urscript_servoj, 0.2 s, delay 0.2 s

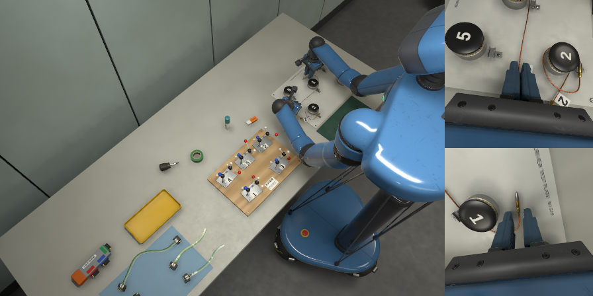R joints 16 26 66 0 -91 86, 571 -356 27, 0 0 -100, 98 -21 0, 19. L joints -27 19 63 46 -65 103, 492 -160 26, 0 -73 -68, -100 0 0, 7. Torso joints 745. Base. Camera -32 870 1608, 35 -33 -88, -72 -70 -3
servoj([0.2776, 0.4526, 1.1444, -0.0025, -1.5956, 1.5061]) # right
rq_move(204) # right
servoj([-0.4770, 0.3359, 1.0967, 0.8004, -1.1310, 1.8031]) # left
rq_move(237) # left
set_torso([0.745])
set_base([0.000, 0.000, 0.0000])

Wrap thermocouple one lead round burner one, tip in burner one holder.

servoj([0.2765, 0.4573, 1.1021, -0.0025, -1.5600, 1.6080]) # right
rq_move(255) # left
set_base([0.000, 0.000, -0.0002])
